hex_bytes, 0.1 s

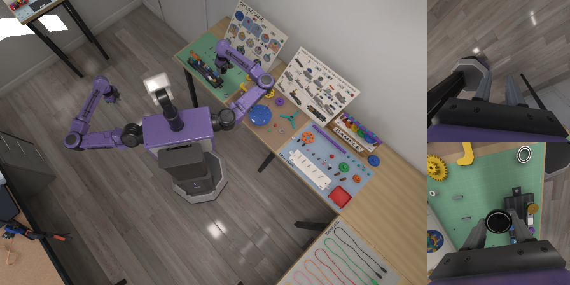R 14 1283 928, 0 100 0, -74 0 -68, 55. L -654 1264 689, 0 100 0, 2 0 100, 31. Base. Camera 1374, -3 95 31, 100 4 0

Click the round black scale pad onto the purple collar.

74F8D9822800800800821800800800800800800A8D800800800
